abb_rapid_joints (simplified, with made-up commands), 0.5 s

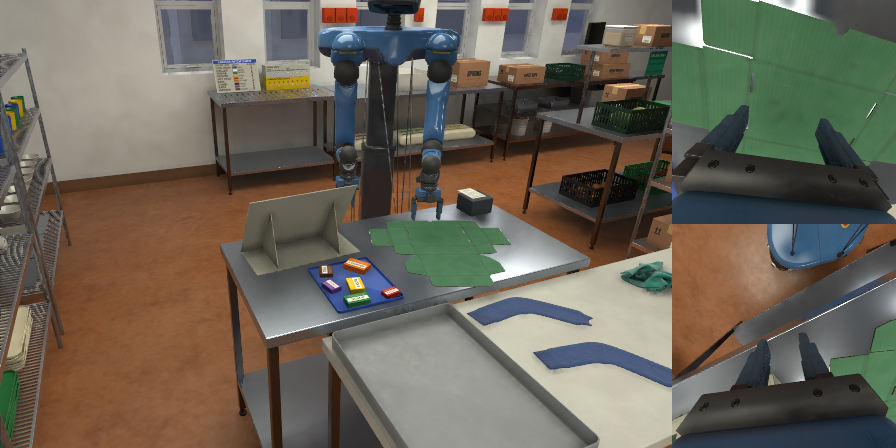R joints 7 -9 120 -1 -111 -4, 365 -255 82, 0 -1 -100, 5 100 -1, 41. L joints -20 23 81 0 -103 17, 541 45 85, 0 0 -100, 6 100 0, 94. Torso joints 808. Base. Camera 2341 -631 927, -89 15 -42, 16 99 2
T_ROB_R: MoveAbsJ [7.2,-9.3,119.8,-0.7,-110.6,-4.5], v10, fine, tool0;
T_ROB_R: g_MoveTo 41.2;
T_ROB_L: MoveAbsJ [-20.3,22.7,80.5,0.1,-103.2,17.1], v10, fine, tool0;
T_ROB_L: g_MoveTo 94.0;
Set_torso [808.5];
Set_base [0.0,0.0,0.0];

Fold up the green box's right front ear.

T_ROB_R: MoveAbsJ [-12.7,-1.7,108.2,-0.3,-106.3,18.2], v300, fine, tool0;
T_ROB_R: g_MoveTo 1.2;
T_ROB_L: MoveAbsJ [-8.0,22.9,73.2,0.1,-96.4,2.2], v300, fine, tool0;
Set_base [-0.1,-0.1,0.0];
